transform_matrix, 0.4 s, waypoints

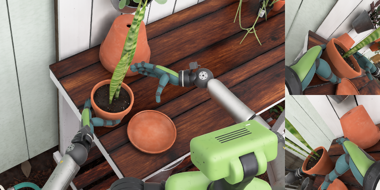R 578 173 122, -54 78 -30, 82 57 1, 96, tips 15 -37 106, 21 130 107, 4 130 108, -13 131 104, -30 123 86. L 498 285 72, 58 -80 -16, -81 -58 0, 96, tips 13 10 122, 20 -118 116, 3 -115 120, -14 -112 119, -28 -110 99. Camera -432 336 1493, 57 -10 -81, 1 -99 13
right matrix: -0.178 0.820 -0.544 0.578 0.247 0.572 0.782 0.173 0.953 0.005 -0.304 0.122; gripper: 0.096; thumb: 0.015 -0.037 0.106; index: 0.021 0.130 0.107; middle: 0.004 0.130 0.108; ring: -0.013 0.131 0.104; little: -0.030 0.123 0.086
left matrix: 0.094 -0.812 0.576 0.498 -0.135 -0.584 -0.800 0.285 0.986 -0.003 -0.165 0.072; gripper: 0.096; thumb: 0.013 0.010 0.122; index: 0.020 -0.118 0.116; middle: 0.003 -0.115 0.120; ring: -0.014 -0.112 0.119; little: -0.028 -0.110 0.099

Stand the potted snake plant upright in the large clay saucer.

right matrix: -0.179 0.820 -0.544 0.578 0.246 0.572 0.782 0.172 0.953 0.006 -0.304 0.123; ring: -0.013 0.131 0.105; little: -0.031 0.124 0.084
left matrix: 0.096 -0.824 0.559 0.493 -0.133 -0.567 -0.813 0.280 0.986 0.004 -0.164 0.071; thumb: 0.022 -0.025 0.125; index: 0.021 -0.101 0.122; middle: 0.004 -0.101 0.123; ring: -0.013 -0.106 0.120
